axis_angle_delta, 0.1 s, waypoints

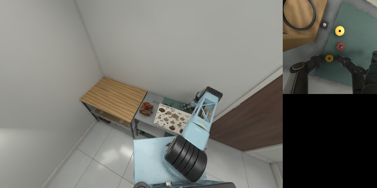R 641 -548 33, -8 6 -100, 18 98 4, 36, tips 0 -29 176, 30 125 157, 0 30 179, -30 125 157. Base. Camera 16 197 1186, 64 -5 -77, -8 -100 0

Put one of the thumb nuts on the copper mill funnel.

position: 0.0 -0.1 -0.2; rotation: 0.40 0.90 -0.18 0.6; gripper: 1.6; thumb: 0.0 0.2 -0.1; index: 0.0 0.0 0.0; middle: 0.0 -0.9 -0.1; ring: 0.0 0.0 0.0
base: 0.0 0.0 0.0
